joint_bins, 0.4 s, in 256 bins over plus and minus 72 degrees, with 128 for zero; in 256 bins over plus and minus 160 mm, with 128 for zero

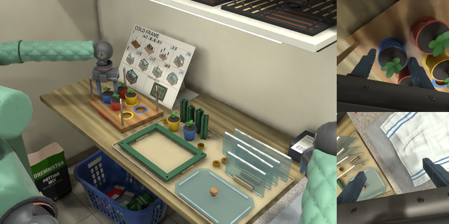R joints 113 80 -87 106 -80 93 -135, 679 -558 247, 31 14 -94, -27 -94 -23, 110. L joints 119 72 -115 112 99 -89 82, 674 465 69, 1 0 -100, 69 -72 1, 63. Torso joints 492. Base. Camera -43 -835 920, 53 64 -55, 77 -64 0

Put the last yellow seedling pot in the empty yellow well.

128 128 128 128 128 128 128 255 132 123 133 126 134 122 125 147 128 128 128 128
